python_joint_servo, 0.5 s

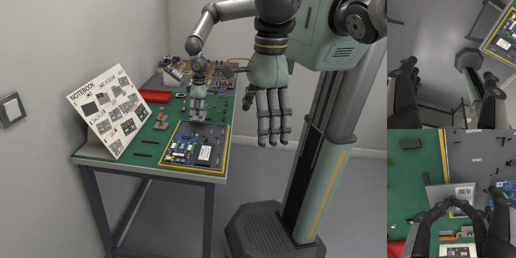R joints 75 49 -103 113 -71 -18 82, 414 -236 73, -1 0 -100, 36 93 0, 0, tips 0 -9 145, 23 78 145, 0 7 146, -23 78 145. L joints 150 65 -138 128 -84 22 -126, 396 361 359, 0 0 -100, 1 -100 0, 126, tips 0 76 145, 23 -74 147, 0 -74 147, -23 -74 147. Torso joints 888. Base. Camera 615 798 620, -14 -84 -52, -99 17 0
right.servo_j([1.301, 0.863, -1.792, 1.969, -1.242, -0.318, 1.436])
right.gripper.move(0.000)
right.move_thumb(0.000, -0.009, 0.145)
right.move_index(0.023, 0.078, 0.145)
right.move_middle(0.000, 0.007, 0.146)
right.move_ring(-0.023, 0.078, 0.145)
left.servo_j([2.623, 1.142, -2.413, 2.234, -1.466, 0.386, -2.195])
left.gripper.move(0.126)
left.move_thumb(0.000, 0.076, 0.145)
left.move_index(0.023, -0.074, 0.147)
left.move_middle(0.000, -0.074, 0.147)
left.move_ring(-0.023, -0.074, 0.147)
torso.move(0.888)
base.move(0.000, 0.000, 0.000)

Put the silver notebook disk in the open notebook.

right.servo_j([1.311, 0.641, -1.893, 2.048, -1.231, -0.390, 1.735])
right.move_thumb(0.000, 0.003, 0.139)
right.move_middle(0.000, -0.012, 0.137)
right.move_ring(-0.023, 0.077, 0.145)
left.servo_j([2.622, 1.141, -2.413, 2.236, -1.464, 0.385, -2.193])
